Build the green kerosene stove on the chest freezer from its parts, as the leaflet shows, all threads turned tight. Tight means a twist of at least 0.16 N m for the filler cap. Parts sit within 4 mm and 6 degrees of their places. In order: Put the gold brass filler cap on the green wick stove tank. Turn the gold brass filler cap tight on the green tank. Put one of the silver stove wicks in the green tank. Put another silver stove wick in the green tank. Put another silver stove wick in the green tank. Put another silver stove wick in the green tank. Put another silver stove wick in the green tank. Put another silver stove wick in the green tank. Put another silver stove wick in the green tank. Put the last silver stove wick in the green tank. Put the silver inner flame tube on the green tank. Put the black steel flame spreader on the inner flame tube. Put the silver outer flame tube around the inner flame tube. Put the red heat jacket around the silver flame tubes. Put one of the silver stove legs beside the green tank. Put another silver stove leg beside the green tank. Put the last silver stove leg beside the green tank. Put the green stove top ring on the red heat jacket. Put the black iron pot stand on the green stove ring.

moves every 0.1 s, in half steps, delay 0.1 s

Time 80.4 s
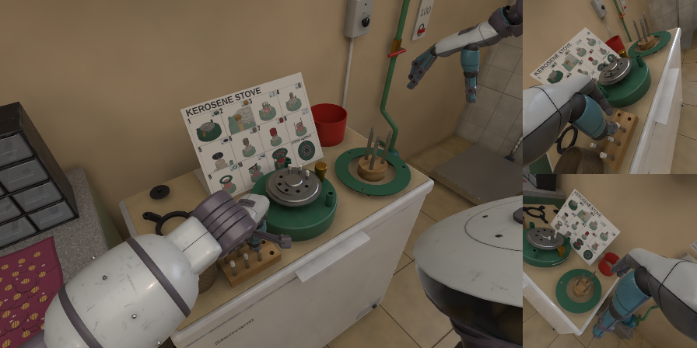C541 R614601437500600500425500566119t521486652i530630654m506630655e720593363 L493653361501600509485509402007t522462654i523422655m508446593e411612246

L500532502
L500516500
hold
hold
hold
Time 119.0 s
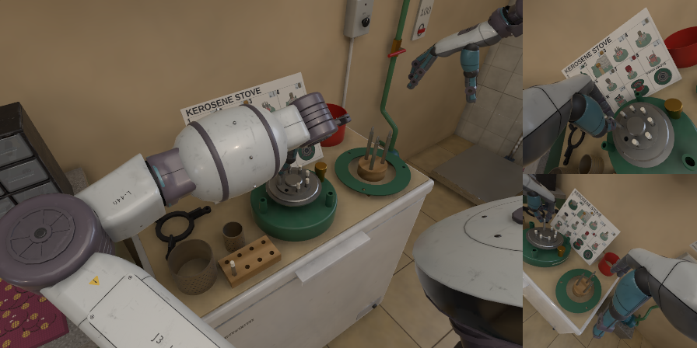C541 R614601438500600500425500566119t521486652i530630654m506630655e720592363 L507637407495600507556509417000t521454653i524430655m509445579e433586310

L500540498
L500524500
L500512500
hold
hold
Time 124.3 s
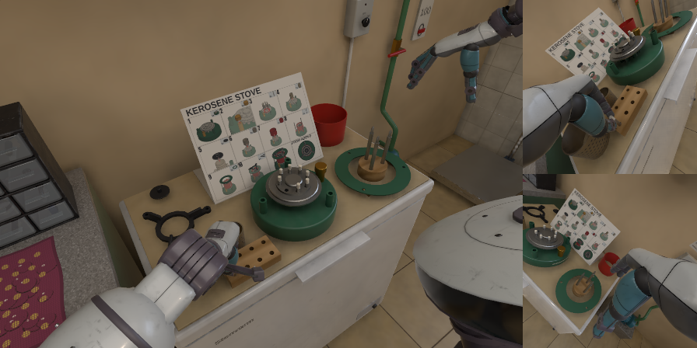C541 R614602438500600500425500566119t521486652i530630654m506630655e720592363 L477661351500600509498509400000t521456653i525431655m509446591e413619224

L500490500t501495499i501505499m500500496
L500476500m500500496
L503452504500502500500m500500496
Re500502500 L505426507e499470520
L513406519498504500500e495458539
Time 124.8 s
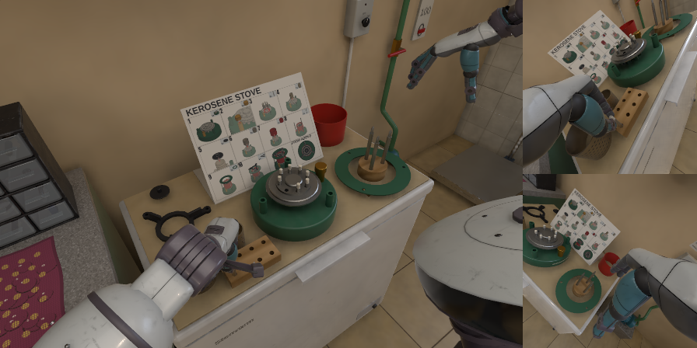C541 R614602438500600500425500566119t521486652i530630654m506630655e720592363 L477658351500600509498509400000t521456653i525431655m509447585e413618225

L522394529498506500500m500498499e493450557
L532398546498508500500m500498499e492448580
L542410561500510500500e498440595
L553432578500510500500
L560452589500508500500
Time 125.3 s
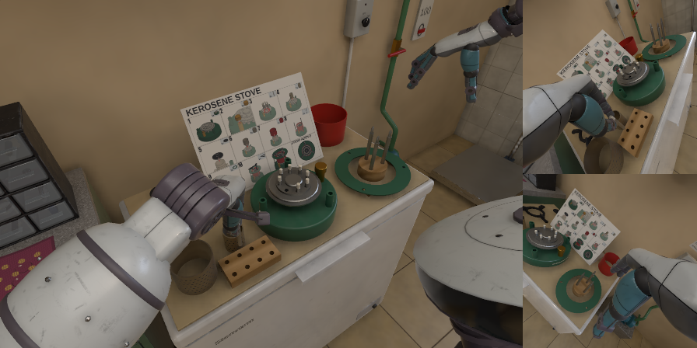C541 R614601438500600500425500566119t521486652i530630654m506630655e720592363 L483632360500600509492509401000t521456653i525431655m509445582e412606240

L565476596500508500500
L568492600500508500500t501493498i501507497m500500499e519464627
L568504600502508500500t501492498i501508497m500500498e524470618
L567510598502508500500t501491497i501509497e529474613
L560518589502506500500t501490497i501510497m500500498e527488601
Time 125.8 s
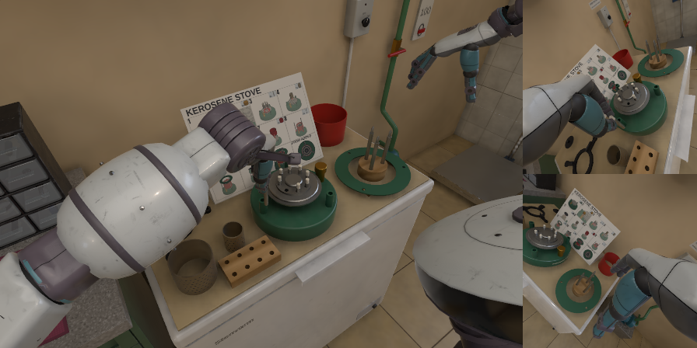C541 R614601438500600500425500566119t521486652i530630654m506630655e720592363 L499626384501600508485508402000t521455653i525431655m509445581e416594272

L550522574502506500500t501489496i502512496e525496583
L535524552
L520520532
L508512515t502490497
L503506506t501493498i501508497
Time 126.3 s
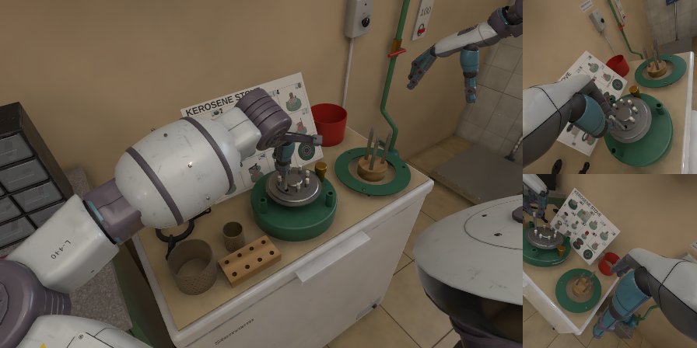C541 R614602438500600500425500566119t521486652i530630654m506630655e720592363 L511631401501600507480507402000t521455653i524431655m509445579e422593292

Lt501496499i501505498
Lm500500501
Lm500500502
hold
hold
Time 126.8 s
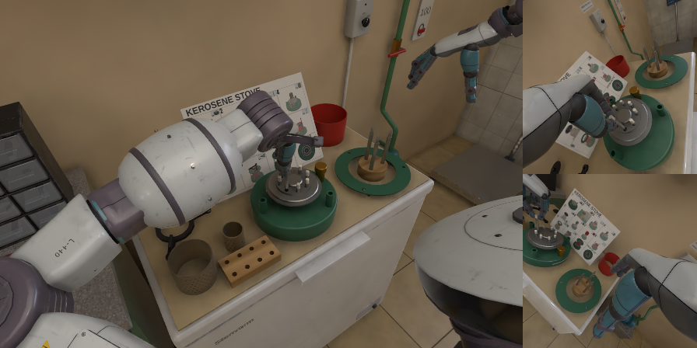C541 R614602438500600500425500566119t521486652i530630654m506630655e720592363 L511631401501600508481508402000t521455653i525431655m509445580e422593293

hold
L500502498
L500506498
L500510500
L500514500
L500520500
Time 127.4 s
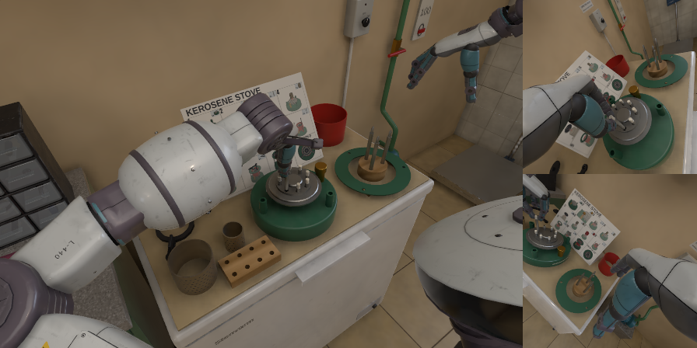C541 R614601438500600500425500566119t521486652i530630654m506630655e720592363 L511633401501600508481509402000t521455653i525431655m509445581e422594292

L500528500
L500540500e494518499
L500548500e494516497
L500546500
L500536500
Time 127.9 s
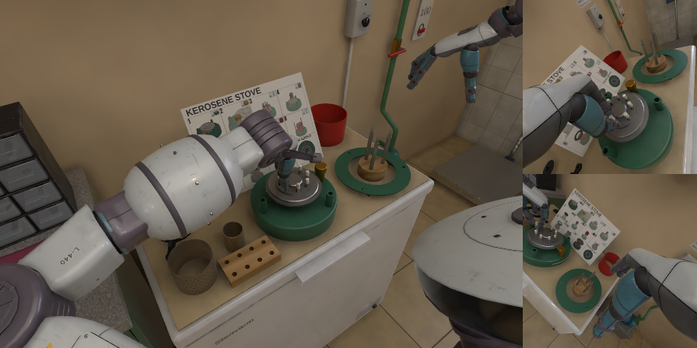C541 R614602438500600500425500566119t521486652i530630654m506630655e720593363 L511642401501600508481508402000t521455653i525431655m509445581e421598293

L500524500
L500512500
hold
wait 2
Lt501498499i501503499
Lt501500500i500501500
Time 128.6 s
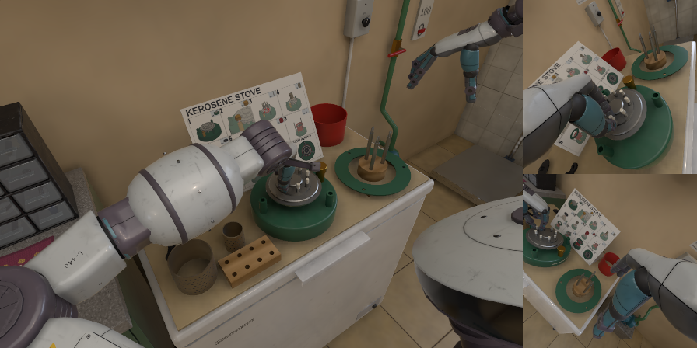C541 R614602438500600500425500566119t521486652i530630654m506630655e720593363 L511646401501600508481508402000t521455653i525430655m509445581e420600293

L500498500t500501500i500499500
Lt500501500
L500498500t500501500i500499500
Lt500501500i500499500
Lt500505500i499495499m500500501
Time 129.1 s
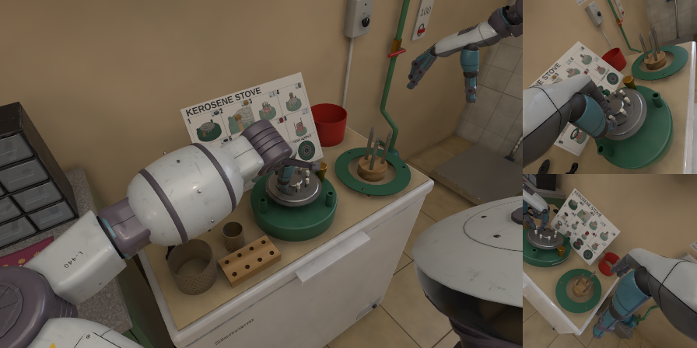C541 R614602438500600500425500566119t521486652i530630654m506630655e720593363 L511646401501600508481508402000t521457653i525429655m509445581e420600293

Lt500505500i499494499m500501506
Li499495500m500500505
Lm500498505
Lm500499504
L500490500t500504500i499496500
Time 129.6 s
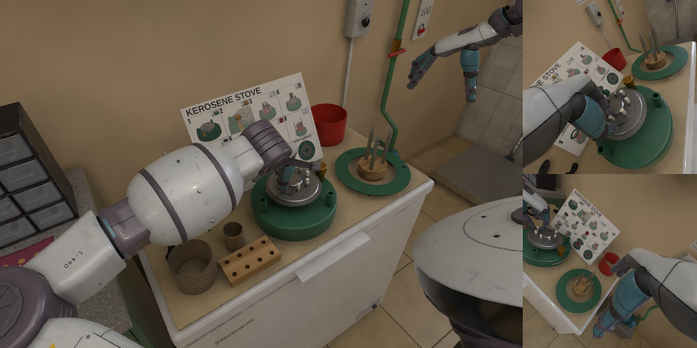C541 R614602438500600500425500566119t521486652i530630654m506630655e720593363 L511646401501600508481508402008t521462653i524422655m509444587e420600293

L500476500t500507501i499492500m500500502
L491452493500498500500t500510501i499490500m500500502
L471432482498492500500t501511500i499489500e498466470
L445434467496488501500t500512500i499489500e489472447
L423460454496488501500t500512500i499489500m500501501e478490422
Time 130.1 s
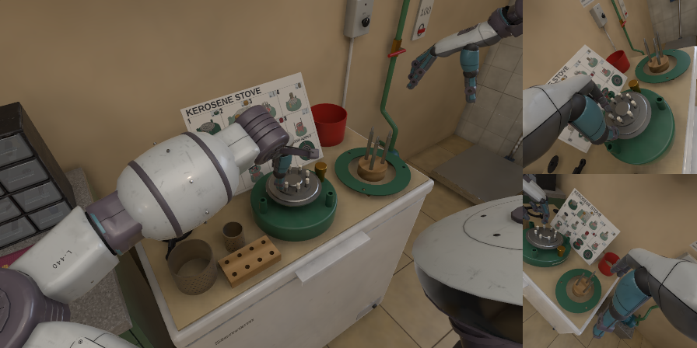C541 R614602438500600500425500566119t521486652i530630654m506630655e720593363 L508635399501600508484508402026t522473653i522410655m509444591e420597290

L414506447494486499500t500511500i499489500e473518419
L413546449494484499500t500509500i500491500m500501502e473532419
L419574452494482501500e476540424
L424584456494482501500
L434580460494484501500
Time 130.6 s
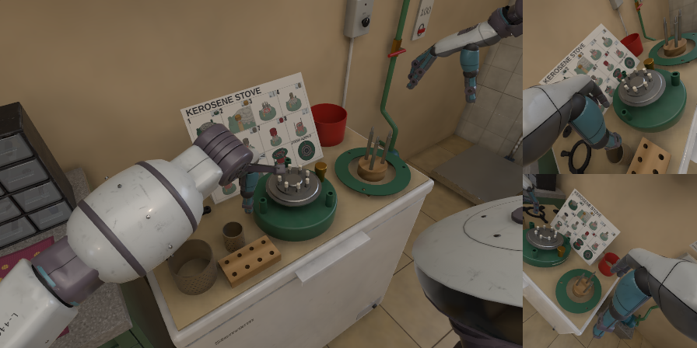C541 R614602438500600500425500566119t521486652i530630654m506630655e720593363 L487642386501600504497504400046t521487653i522396655m509445593e414600270

L445566467494488501500
L460550475496492503500
L476530485498494502500
L487516492
L496506497498498500500
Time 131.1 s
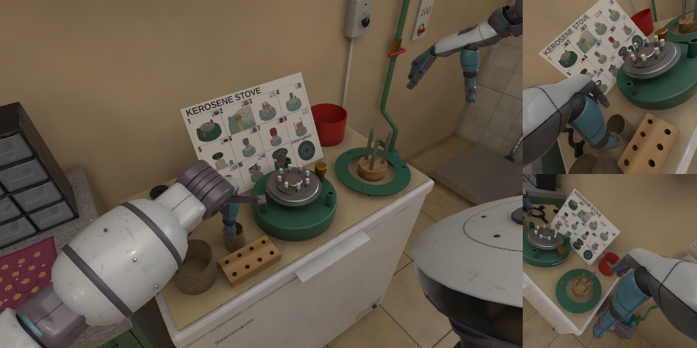C541 R614601438500600500425500566119t521486652i530630654m506630655e720593363 L476656379500600501506501400046t521488653i522396655m509445593e411609258

hold
hold
hold
hold
L502510498e500500498
L501524496e499500494
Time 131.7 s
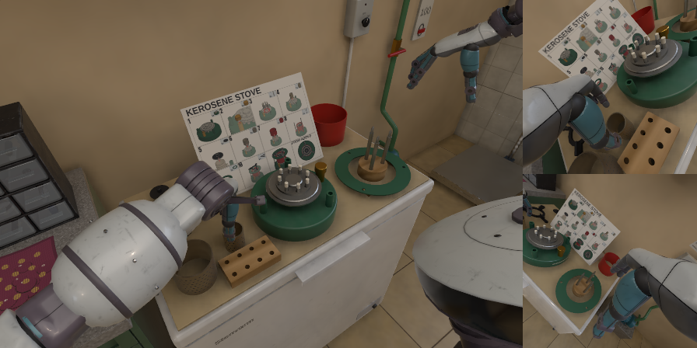C541 R614601438500600500425500566119t521486652i530630654m506630655e720592363 L476656379500600500506500400046t521488653i522396655m509445593e411609258

L499538496e497510492
L498542498
L500536500
L500524500
L500512500
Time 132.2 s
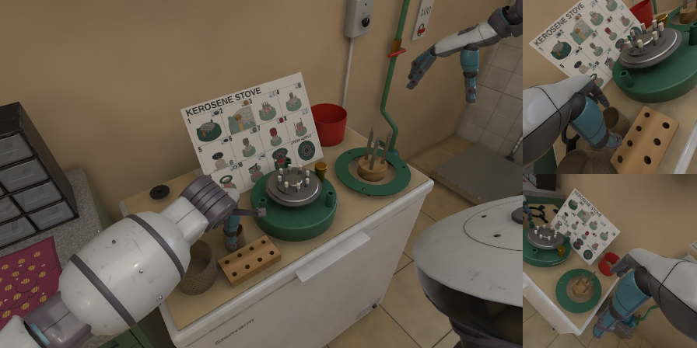C541 R614602438500600500425500566119t521486652i530630654m506630655e720593363 L476665379500600500506500400046t521488653i522396655m509445593e411612258

hold
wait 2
Lt501494500i500503500
L500502500t501493500i500504500
L500504500t500494500i500504500
Lt500496500i500504500
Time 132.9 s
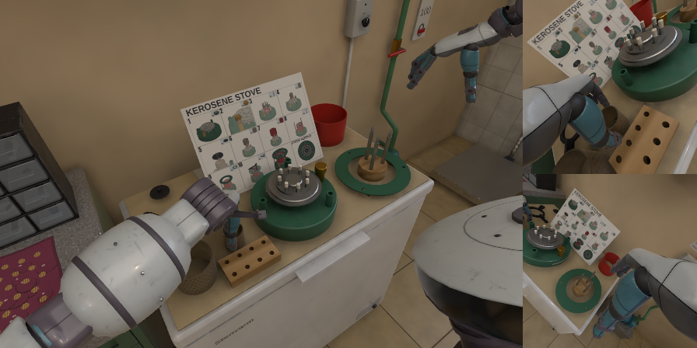C541 R614602438500600500425500566119t521486652i530630654m506630655e720592363 L476666379500600500506500400041t522484654i522398655m509445593e411613258

L500502500t500497500i500505500
L500502500t500497500i500505500
L500504500t500497500i500505500
Lt499496500i500506500
Lt500498499i500503499
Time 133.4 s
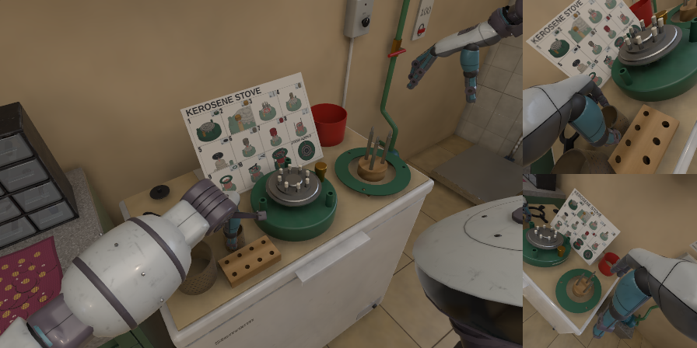C541 R614601438500600500425500566119t521486652i530630654m506630655e720592363 L476666379500600500506500400033t522479654i522405655m509445593e411613258

Lt501492499i501509499m500500497
Lt501485497i502515497m500501496
Lt501482497i502517497m500501496
Lt501481497i502518497m500500496
L502490502500502500500t501482497m500500496
L504474503m500500496
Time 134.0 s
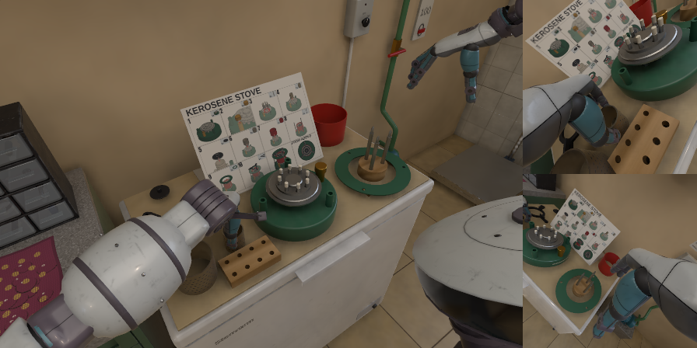C541 R614602438500600500425500566119t521486652i530630654m506630655e720592363 L476667379500600500506500400030t522477653i522407654m509446588e411613258

L511446509500502500500m500500496
L520416515500504500500e507458523
L529396522500508500500m500500496e510446533
L533390524500508500500e516444542
L538394527500508500500m500499497e516448548
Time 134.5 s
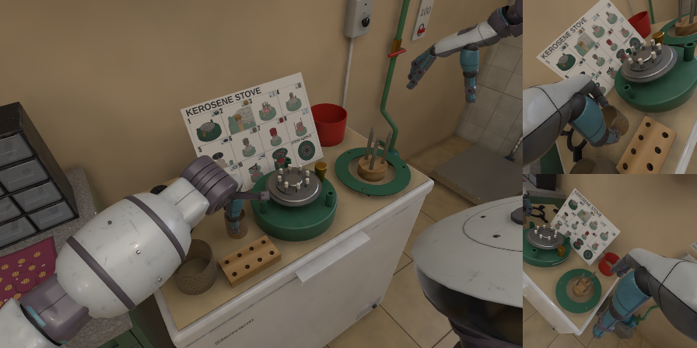C541 R614601438500600500425500566119t521486652i530630654m506630655e720592363 L479651381500600501503501400030t522477653i522407654m509446582e412606262

L543398533500510500500e519450556
L554408539500510500500e525446565
L565422548500510500500e531450579
L576440559500510500500e536452588
L585464563500508500500e539464596
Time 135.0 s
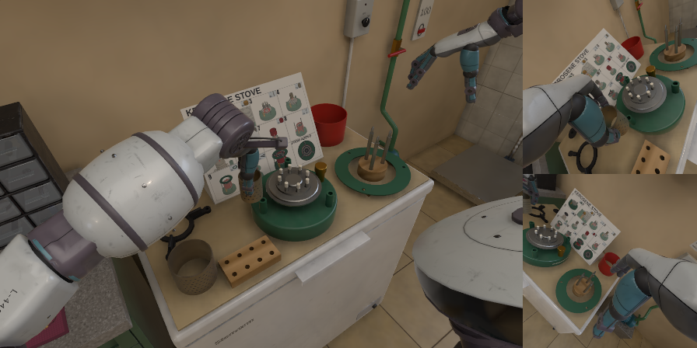C541 R614601438500600500425500566119t521486652i530630654m506630655e720592363 L491627390500600501495501400030t522477653i522407654m509445579e417593276

L590488567500508500500e543470597
L590508567500510500500e545482597
L579524560502510500500e537496582
L558540545502508500500e524510559
L534542526
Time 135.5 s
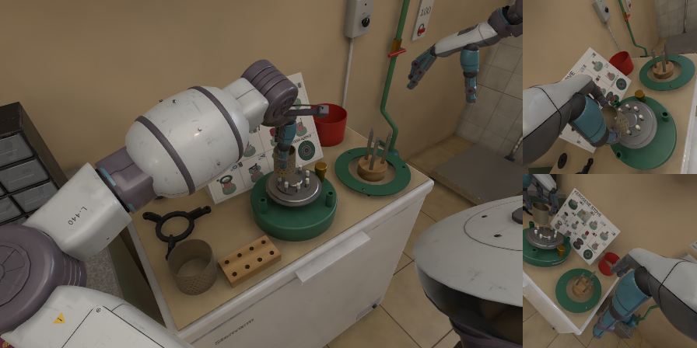C541 R614602438500600500425500566119t521486652i530630654m506630655e720592363 L511624405500600499488499401030t522477653i522407654m509445579e428586301

L513536510
L502520502502502498500
L500510500
hold
hold
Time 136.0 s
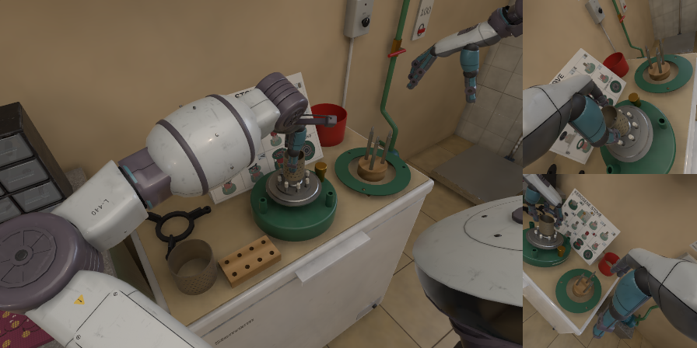C541 R614601438500600500425500566119t521486652i530630654m506630655e720592363 L517632410500600500484500401030t522477653i522407654m509445579e429589306

hold
hold
hold
hold
L498514498
L498528498
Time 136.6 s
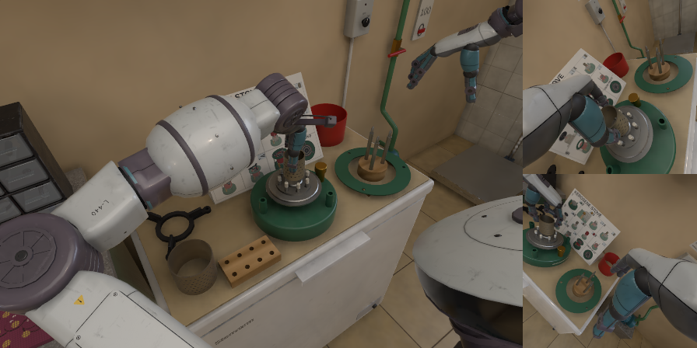C541 R614601438500600500425500566119t521486652i530630654m506630655e720592363 L518632410500600500484500401030t522477653i522407654m509445579e429590306

L498530498
L500520500
L500514500
L502512500
L500508500
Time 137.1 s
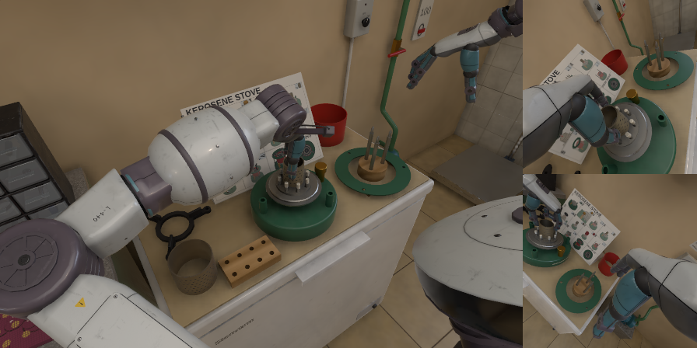C541 R614602438500600500425500566119t521486652i530630654m506630655e720592363 L517638410500600500484500401030t522477653i522407654m509445579e428593306

L500506500e502492498
L500504500e502492498
Le502498502
hold
hold
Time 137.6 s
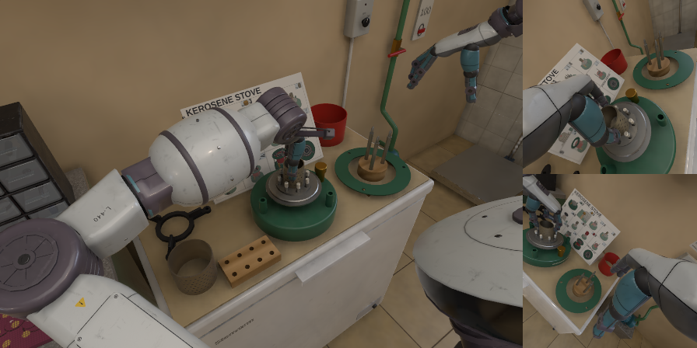C541 R614601438500600500425500566119t521486652i530630654m506630655e720592363 L517639410500600500484500401030t522477653i522407654m509445579e428592305

hold
Lt500491499i501509499
L500500500t500501500i500501500
L500498500i500499500
hold
Lt500500499i500499500
Lt500501500i500499500
Lt500505500i500495500m500500501
Lt500509500i500492500m500501506
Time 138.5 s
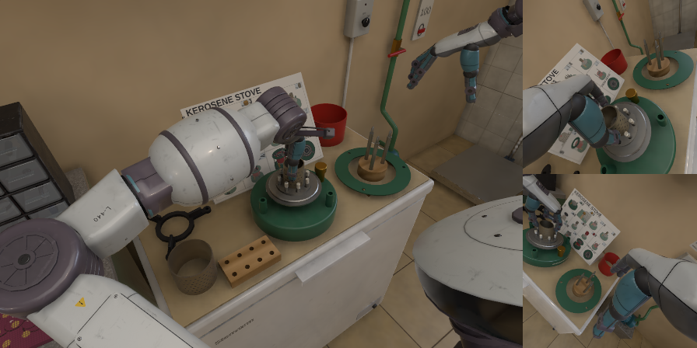C541 R614602438500600500425500566119t521486652i530630654m506630655e720592363 L517638410500600500484500401034t522479653i521405655m509445579e428592305

Lt500507500m500500507
Lm500500508
Lm500500507
L500490500m500500506
L500472500
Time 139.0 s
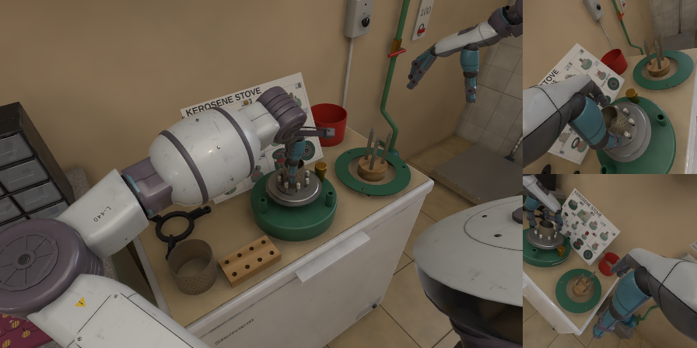C541 R614602438500600500425500566119t521486652i530630654m506630655e720592363 L517638410500600500484500401046t522488653i521397655m509446589e428592305

L500456500
L500452500
L500462500e506480497
hold
hold
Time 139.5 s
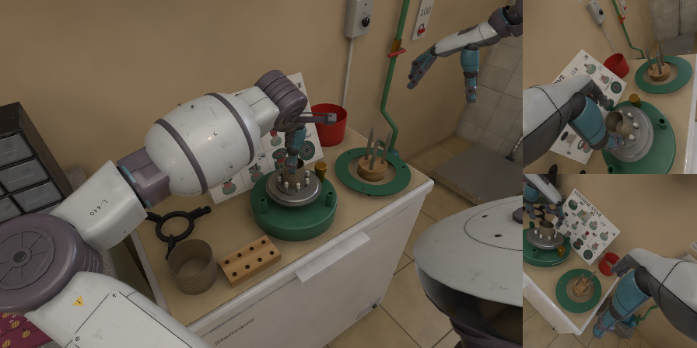C541 R614601438500600500425500566119t521486652i530630654m506630655e720592363 L517629410500600500484500401046t522488653i521397655m509445593e429589305

L500502500
hold
L496498501t500497500i500502500
L479488497500498500500t500494500i500505500
L455476494t500491500i500509500
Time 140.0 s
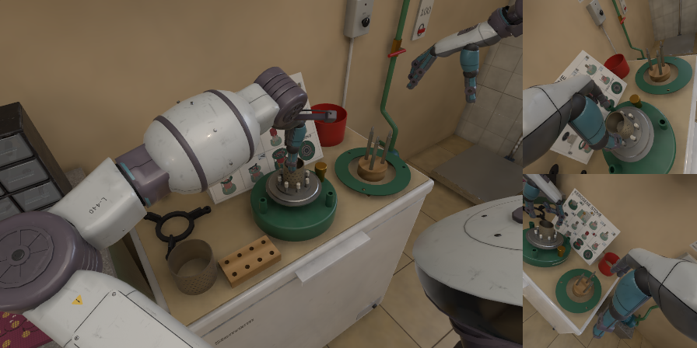C541 R614602438500600500425500566119t521486652i530630654m506630655e720592363 L517629410500600500484500401045t522487653i521397655m509445593e430588305

L425464486500496500500t500489500i501510500e477496451
L406460478500494500500t500489500i501511500
L397464467500494500500t500491500i501511500
L396474459500494500500t499491500i500505500e465514420
L396486457500494500500t500497500i501505500e467518418
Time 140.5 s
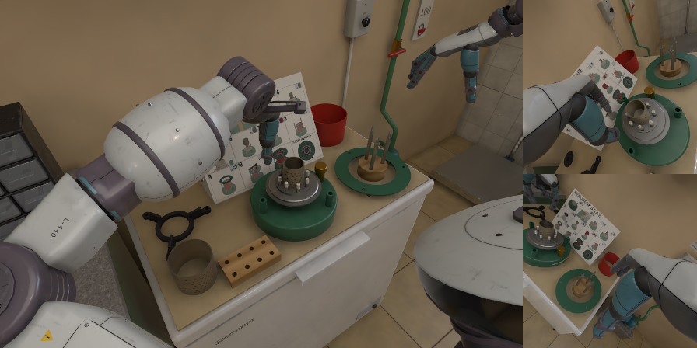C541 R614601438500600500425500566119t521486652i530630654m506630655e720592363 L499621406500600500488500401023t522473653i522412655m509445593e423589292

L394496462500494500500t500498500i500503500e472522425
L393510482498496500500t500501500i500501500e476528441
L392520506498496502500t500495499i500505499m500500499e483528462
L399536527498494502500t500499500i500501500m499500500e487530481
L404548539500492500500i500501500e491530495
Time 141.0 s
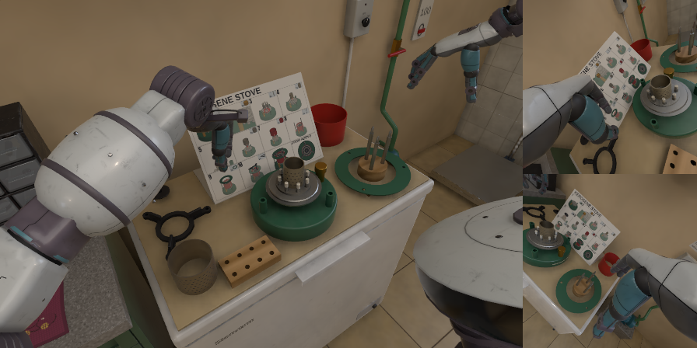C541 R614601437500600500425500566119t521486652i530630654m506630655e720593363 L472621399500600500492500400016t521468653i523417655m509445592e417595276

L411558544500494500500t501494499i501506499m500500498e492532501
L413562546500494502500t500500501i500499500m500500501e495530509
L415564547500494502500t500498500i500502500m500500501e498528516
L415564547500494502500t499502501i499496501e498528514
L418562549502494502500t500501500
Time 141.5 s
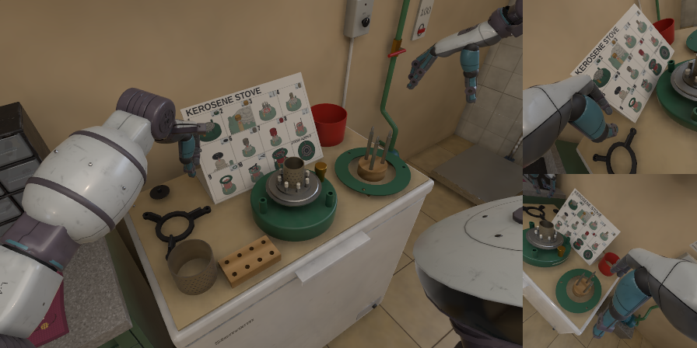C541 R614602438500600500425500566119t521486652i530630654m506630655e720593363 L449635409500600500497500400012t521465653i523420654m508445593e415603277

L417560547502494502500
L417564547502494500500
L416562549502494500500e504526530
L416564549502494502500
L419560547502494502500
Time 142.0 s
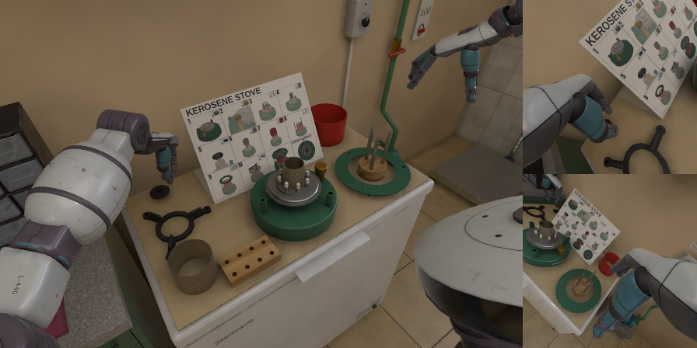C541 R614601438500600500425500566119t521486652i530630654m506630655e720592363 L428650421501600500502500400014t521466653i523418655m508445593e415610283

L431554539500496502500
L444542534500496502500
L463528523
L478516515502498502500
L491506507
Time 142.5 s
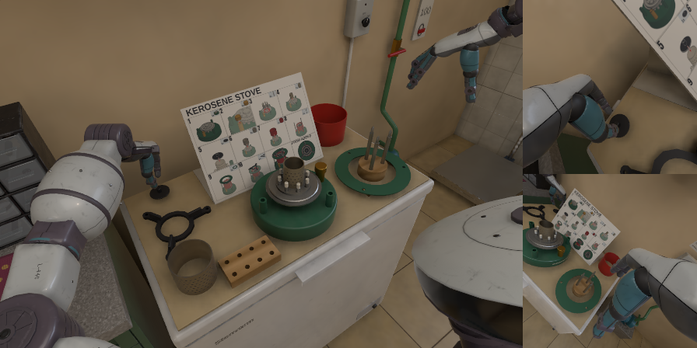C541 R614602438500600500425500566119t521486652i530630654m506630655e720592363 L412663430501600499506499400014t521466653i523418655m508445593e417616292

Le500496502
hold
hold
hold
hold
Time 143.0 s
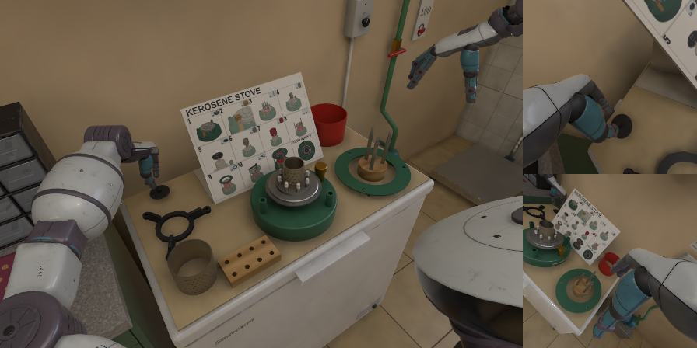C541 R614602438500600500425500566119t521486652i530630654m506630655e720593363 L410664431500600500506500400014t521466653i523418655m508445593e418616292

L501510496
L503520494
L501532496
L500536500
L500534500
L502524500
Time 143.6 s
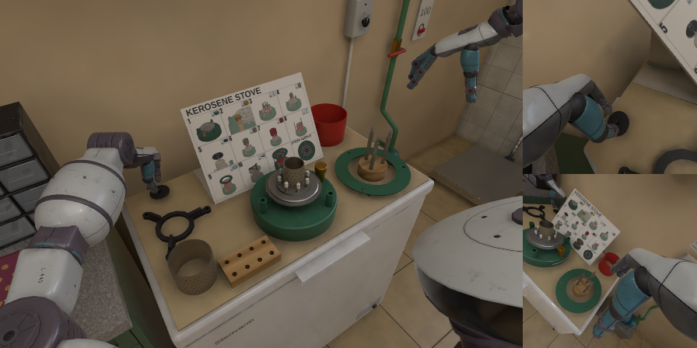C541 R614601438500600500425500566119t521486652i530630654m506630655e720593363 L411669430500600500506500400014t521466653i523418655m508445593e417619291

L500510500
hold
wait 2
Lt500498500i500502500
L500502500t500495500i501505500
Lt500495500i501506500
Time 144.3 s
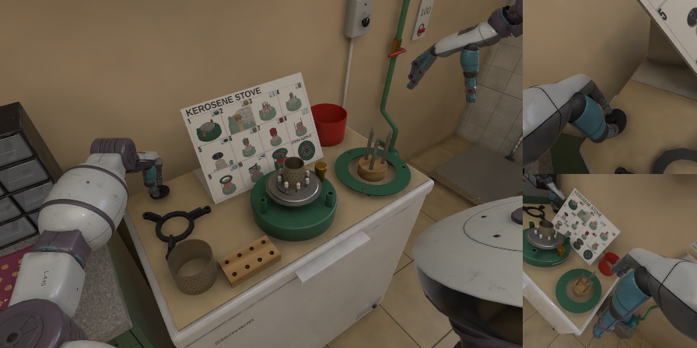C541 R614602438500600500425500566119t521486652i530630654m506630655e720593363 L411672430500600500506500400014t521466653i523418655m508445593e417620291

L500504500t500495500i501506500
Lt500496500i500505500e500496502
L500504500t500496500i500505500
Lt500496500i501506500
Lt500499500i500502500
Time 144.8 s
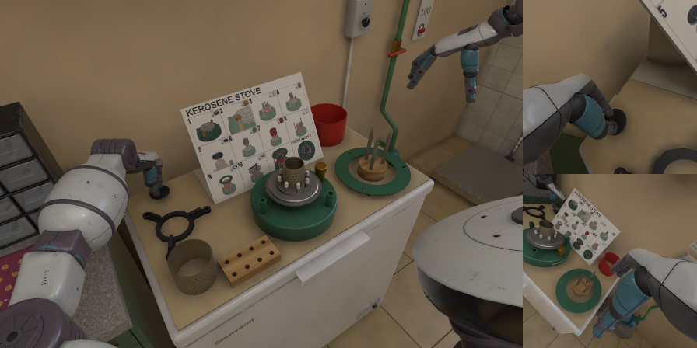C541 R614601438500600500425500566119t521486652i530630654m506630655e720592363 L411673430500600500506500400003t522459653i524426655m508445593e417620291

Lt500496499i501505498m500500499
Lt501491497i502509496m500501496
Lt501488496i502512496
L504492497m500500496
L511476494m500500496
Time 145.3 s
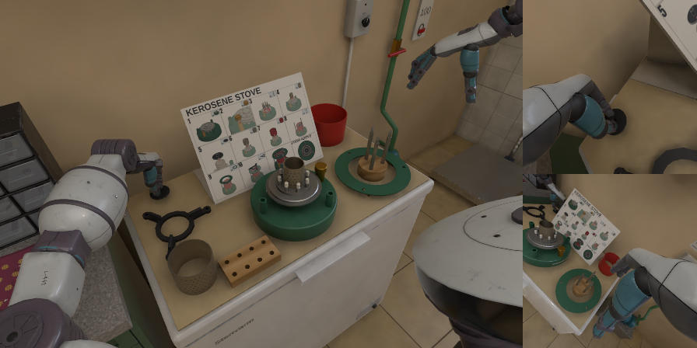C541 R614602438500600500425500566119t521486652i530630654m506630655e720593363 L411673430500600500506500400000t522458653i525428655m508446590e417620291

L530456484i502512496m500500496
L558438468500498500500m500500496e492466471
L579428455e491460459
L584424451m501500496e492456457
L584426451
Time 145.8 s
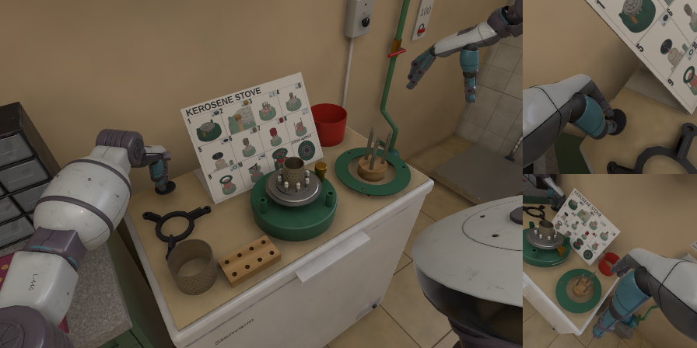C541 R614602438500600500425500566119t521486652i530630654m506630655e720593363 L421662425500600501507501400000t521457653i524429655m508446584e415615285

L585428453t502489497m500500496
L585430455498498498500
L585428455m500499498
L585426453e504458483
L585426453
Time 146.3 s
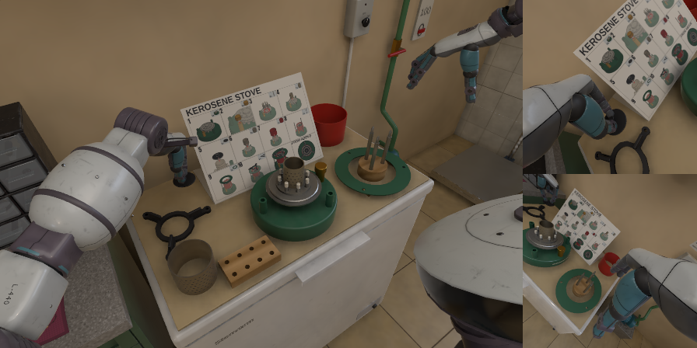C541 R614602438500600500425500566119t521486652i530630654m506630655e721592363 L442644413500600501508501400000t521457653i525429655m509445579e414606277

L587426452
L587428454
L591432456498498500500e510458501
L596438461e513456510
L604450474e520454528
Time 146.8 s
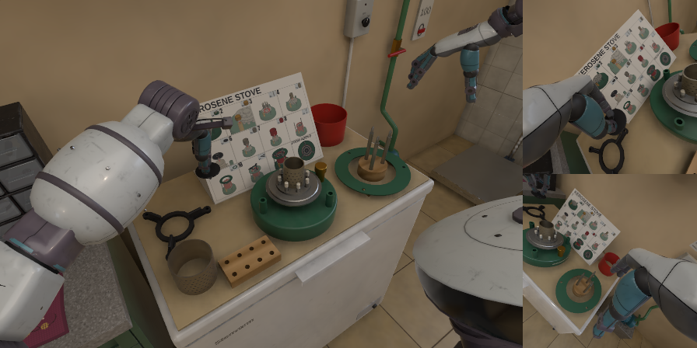C541 R614601438500600500425500566119t521486652i530630654m506630655e720592363 L464626401500600501509501400000t521457653i525429655m509445579e416597274

L610472494e524458545
L613492517e531462569
L612500540498498498500e538466586
L609508548e542470591
L611518544e546474589
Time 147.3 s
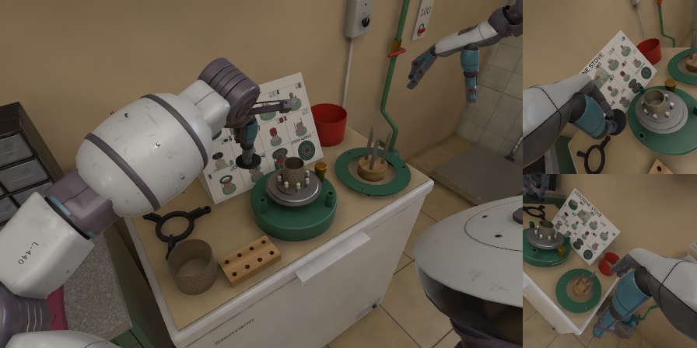C541 R614601438500600500425500566119t521486652i530630654m506630655e720592363 L491619402499600500510500400000t521457653i525429655m509445579e422587287

L603522531e542482577
L587522521502500500500e536486562
L564518512
L541514505
L520508501
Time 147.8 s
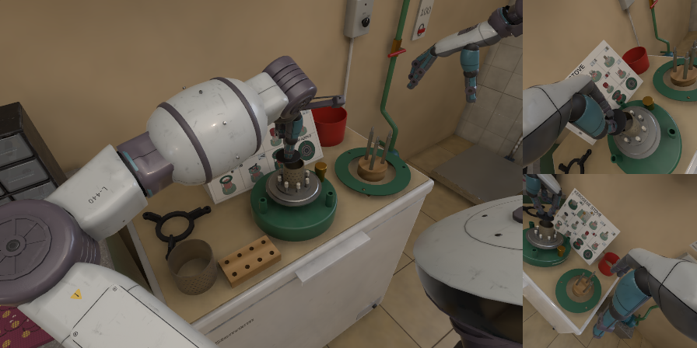C541 R614601438500600500425500566119t521486652i530630654m506630655e720592363 L514624409500600500510500401000t521457653i525429655m509445579e432582305

hold
hold
hold
hold
hold
